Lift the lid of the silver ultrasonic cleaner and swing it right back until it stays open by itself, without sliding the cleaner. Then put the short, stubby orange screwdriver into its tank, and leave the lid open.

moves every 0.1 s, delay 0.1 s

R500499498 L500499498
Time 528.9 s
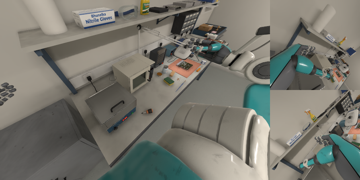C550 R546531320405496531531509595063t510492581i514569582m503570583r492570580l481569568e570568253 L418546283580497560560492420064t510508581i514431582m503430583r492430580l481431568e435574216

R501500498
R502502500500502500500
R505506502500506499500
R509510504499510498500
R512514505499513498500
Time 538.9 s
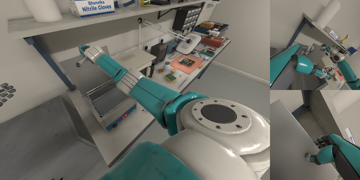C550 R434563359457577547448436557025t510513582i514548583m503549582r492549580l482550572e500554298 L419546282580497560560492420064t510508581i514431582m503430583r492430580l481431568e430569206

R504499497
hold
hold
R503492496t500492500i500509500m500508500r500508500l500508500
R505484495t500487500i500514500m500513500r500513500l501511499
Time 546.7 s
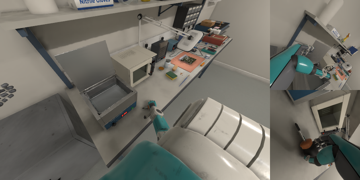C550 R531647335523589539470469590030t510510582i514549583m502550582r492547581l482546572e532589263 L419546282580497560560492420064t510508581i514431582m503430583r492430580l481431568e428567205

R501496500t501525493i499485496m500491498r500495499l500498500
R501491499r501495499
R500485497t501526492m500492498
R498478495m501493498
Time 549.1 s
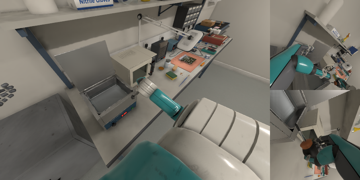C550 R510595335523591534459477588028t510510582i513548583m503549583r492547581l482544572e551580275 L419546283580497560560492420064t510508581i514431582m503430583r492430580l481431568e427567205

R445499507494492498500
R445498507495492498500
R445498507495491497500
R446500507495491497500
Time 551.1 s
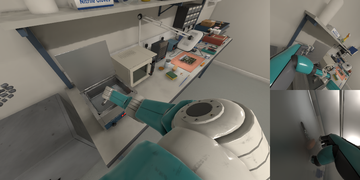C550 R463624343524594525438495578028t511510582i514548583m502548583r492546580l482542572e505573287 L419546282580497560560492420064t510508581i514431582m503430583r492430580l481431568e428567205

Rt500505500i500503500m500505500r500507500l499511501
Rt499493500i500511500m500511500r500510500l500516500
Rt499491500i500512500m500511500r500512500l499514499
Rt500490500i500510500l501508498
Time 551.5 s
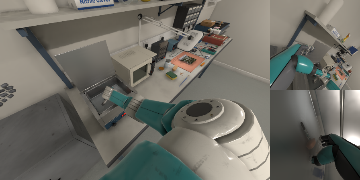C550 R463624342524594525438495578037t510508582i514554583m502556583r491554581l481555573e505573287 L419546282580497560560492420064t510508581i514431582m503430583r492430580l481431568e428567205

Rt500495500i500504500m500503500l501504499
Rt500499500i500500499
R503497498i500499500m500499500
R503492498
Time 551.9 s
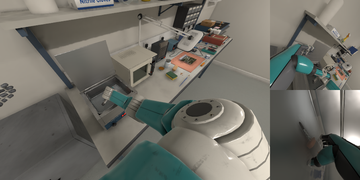C550 R463624342524594525438495578049t510501582i514560583m502561583r491560581l482561571e506573287 L419546282580497560560492420064t510508581i514431582m503430583r492430580l481431568e428567204

R502485499
R502473499
R502462499
R503455498
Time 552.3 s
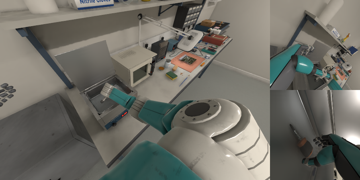C550 R464616342524594525438495578048t510502582i514560583m502560583r491561581l482561571e509575287 L419546282580497560560492420064t510508581i514431582m503430583r492430580l481431568e428567204

R504452496
R508453490e509497507
R513457484
R517464478
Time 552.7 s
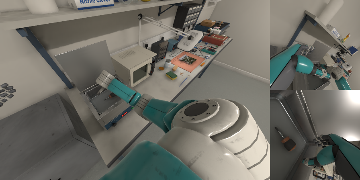C550 R465599341524594525438495578048t510502582i514560583m502560583r491561581l482561571e513575289 L419546282580497560560492420064t510508581i514431582m503430583r492430580l481431568e428567204

R519471475
R516480479
R511487487
R505494494
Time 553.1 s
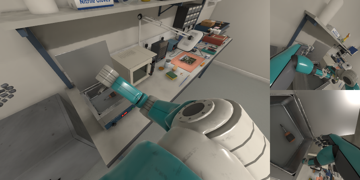C550 R472586331524594525438495578048t510502582i514560583m502560583r491561581l482561571e519577289 L419546282580497560560492420064t510508581i514431582m503430583r492430580l481431568e428567204

R502498498
hold
hold
hold
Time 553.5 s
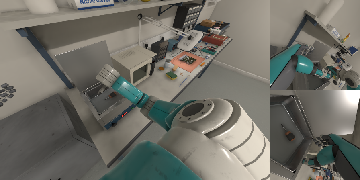C550 R472585330524594525438495578048t510502582i514560583m502560583r491561581l482561571e519577289 L419546282580497560560492420064t510508581i514431582m503430583r492430580l481431568e428567204

hold
hold
hold
hold
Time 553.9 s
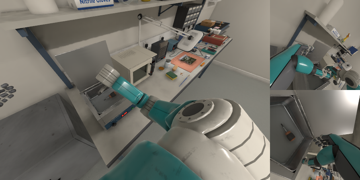C550 R472585330524594525438495578048t510502582i514560583m502560583r491561581l482561571e519577289 L419546282580497560560492420064t510508581i514431582m503430583r492430580l481431568e428567204

hold
hold
hold
hold
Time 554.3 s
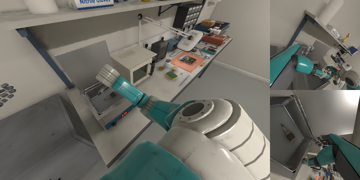C550 R472585330524594525438495578048t510502582i514560583m502560583r491561581l482561571e519577289 L419546282580497560560492420064t510508581i514431582m503430583r492430580l481431568e428567204

hold
hold
hold
hold
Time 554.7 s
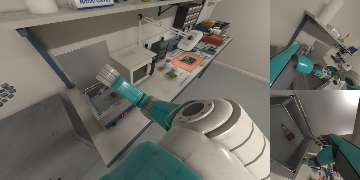C550 R472585330524594525438495578048t510502582i514560583m502560583r491561581l482561571e519577289 L419546282580497560560492420064t510508581i514431582m503430583r492430580l481431568e428567204

hold
hold
hold
hold
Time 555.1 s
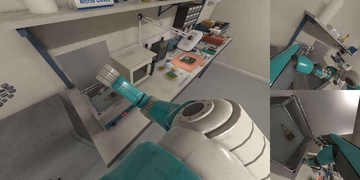C550 R472585330524594525438495578048t510502582i514560583m502560583r491561581l482561571e519577289 L419546282580497560560492420064t510508581i514431582m503430583r492430580l481431568e428567204

done
